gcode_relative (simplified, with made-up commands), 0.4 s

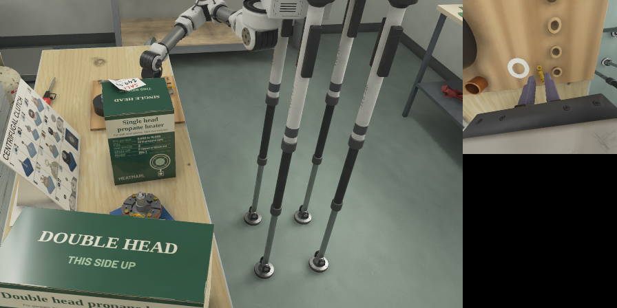R 622 -71 48, 1 -1 -100, -98 -18 0, 19. Base. Camera 556 1378 1035, -14 -76 -64, -99 13 6

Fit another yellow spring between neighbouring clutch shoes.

G91 G1 X-2.0 Y0.2 Z-4.6
